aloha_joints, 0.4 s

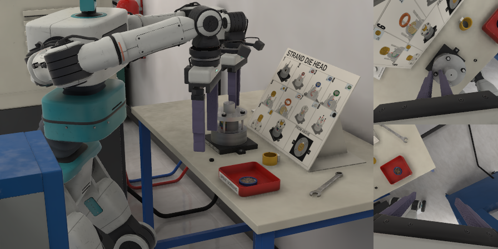R joints 111 57 -95 89 -78 103 -147, 479 -345 225, 0 0 -100, 0 -100 0, 128. L joints 91 52 -85 107 92 -96 46, 444 238 125, 0 0 -100, -15 -99 0, 19. Torso joints 283. Base. Camera 762 -1642 706, -23 92 -32, 97 24 -2
[1.593, 0.899, -1.484, 1.861, 1.614, -1.671, 0.811, 0.15, 1.944, 0.989, -1.663, 1.558, -1.367, 1.792, -2.559, 1.00, 0.283, 0.000, 0.000, 0.000]

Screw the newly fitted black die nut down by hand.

[1.601, 0.902, -1.494, 1.863, 1.619, -1.664, 1.744, 0.15, 1.926, 0.990, -1.638, 1.559, -1.376, 1.801, -2.556, 1.00, 0.283, 0.000, 0.000, 0.000]
